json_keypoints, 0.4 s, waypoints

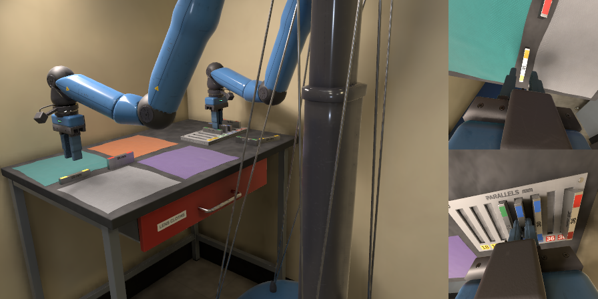R 522 -296 841, 0 0 -100, 1 -100 0, 12. L 538 346 877, 0 0 -100, -100 -5 0, 30. Base. Camera -507 885 1210, 62 -73 -29, -77 -64 -3
{"right": {"points": [522.0, -296.5, 960.8, 521.5, -280.6, 840.8, 521.8, -312.1, 840.8]}, "left": {"points": [538.1, 346.2, 996.7, 513.0, 344.6, 876.7, 563.3, 346.9, 876.7]}, "base": [0.0, 0.0, 0.000]}

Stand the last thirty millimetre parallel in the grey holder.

{"right": {"points": [522.3, -295.8, 955.0, 521.9, -285.5, 835.1, 522.1, -306.0, 835.0]}, "left": {"points": [538.5, 345.8, 996.8, 513.2, 344.0, 876.9, 563.5, 346.7, 876.8]}, "base": [-0.1, 0.1, 0.000]}
